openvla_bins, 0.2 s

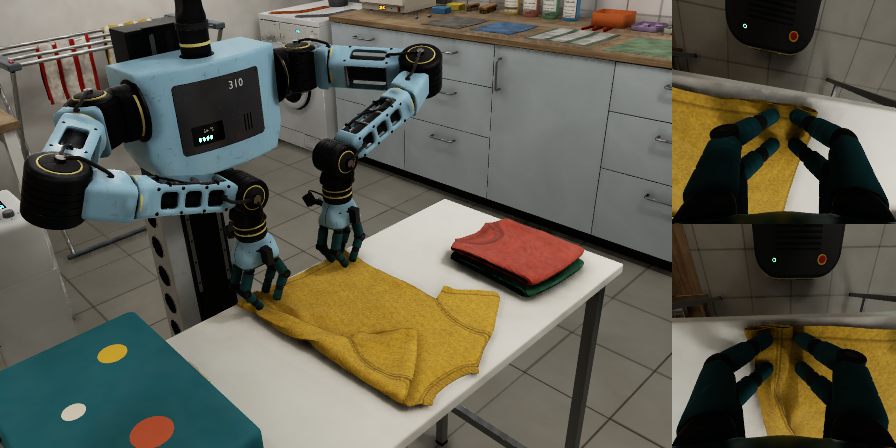R -141 136 1195, 9 87 49, 75 -38 54, 22, tips 19 -19 131, 19 19 131, -19 20 131, -19 -20 131. L 12 67 1309, 6 88 46, 63 -40 67, 9, tips 18 13 131, 19 -12 131, -19 -13 131, -19 13 131. Base. Camera 688, -6 -88 -47

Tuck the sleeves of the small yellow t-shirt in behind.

126 129 126 128 128 128 31 128 132 128 128 125 128 128 126 128 128 130 128 128 128 128 128 128 128 22 129 128 129 128 128 128 128 128 128 128 128 128 128 128 128
